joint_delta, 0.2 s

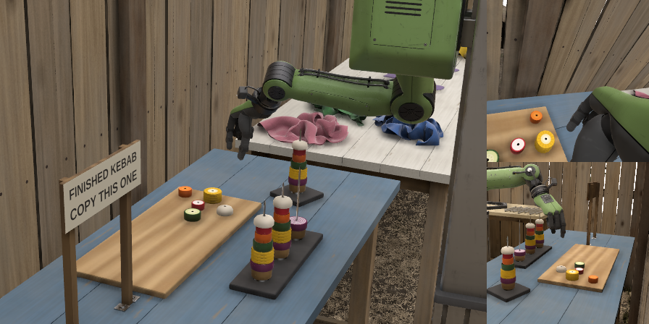R joints -9 28 109 -69 66, 445 -348 171, 16 12 -98, 65 -76 2, 34, tips 15 13 124, 15 81 126, 7 44 74, -10 40 66. Torso joints 925. Base. Camera -91 1356 802, 27 -90 -35, -95 -30 3

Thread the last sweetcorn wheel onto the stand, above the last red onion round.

R564480363579476499t500500500i500501500m500500500r500500500 B500500500
